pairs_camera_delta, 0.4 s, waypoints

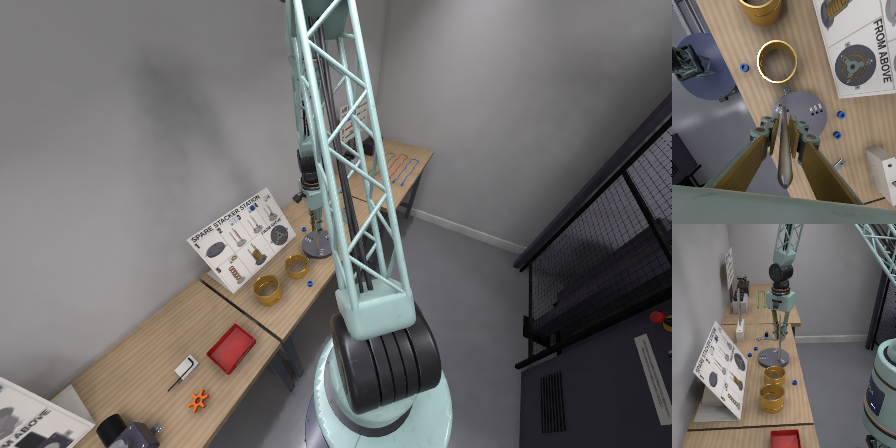R -87 21 1010, 0 72 70, -47 -62 63, 19. Camera 908, 0 -72 -70

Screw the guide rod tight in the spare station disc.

position x=+0 y=+0 z=+0 rotation rx=+0.0 ry=-28.0 rz=-27.1
